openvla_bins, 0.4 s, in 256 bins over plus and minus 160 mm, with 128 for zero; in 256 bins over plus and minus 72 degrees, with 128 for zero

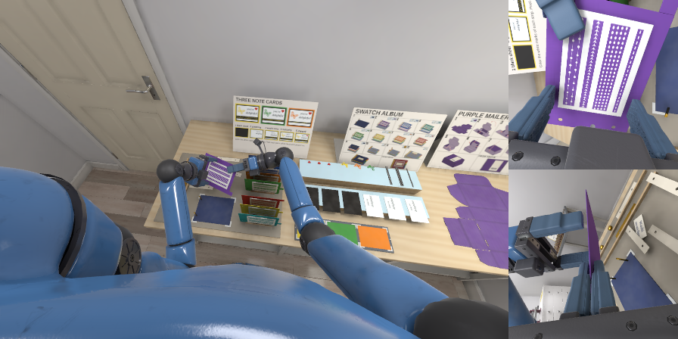R -96 0 783, -94 22 26, 27 1 96, 5. L -190 6 794, 31 0 95, -36 93 12, 94. Base. Head 11 57. Camera 860, 0 -54 -84

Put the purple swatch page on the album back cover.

128 128 128 128 128 128 0 130 128 134 128 129 128 255 128 128 128 128 128
